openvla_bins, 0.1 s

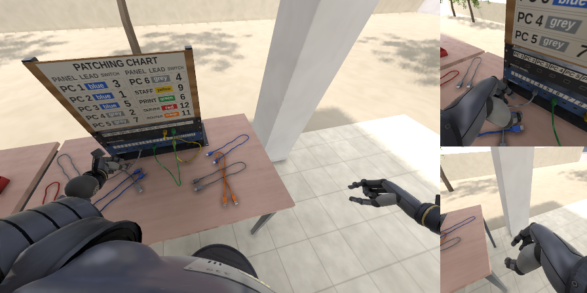R 443 153 486, -58 28 77, 45 -68 58, 17, tips 15 25 124, 15 69 126, 6 43 74, -10 40 66, -22 39 60. L -419 70 642, 34 2 94, 87 38 -32, 17, tips 15 -24 124, 15 -69 125, 6 -44 74, -10 -41 66, -21 -39 60. Base. Head 18 50. Camera 1462, 0 -65 -76

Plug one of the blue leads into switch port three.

128 128 128 128 128 128 44 128 128 128 128 128 128 128 128 128 128 128 128 128 128 128 126 135 129 129 133 134 46 128 128 128 128 128 128 128 128 128 128 128 128 128 128 128 128 128 128 128 128
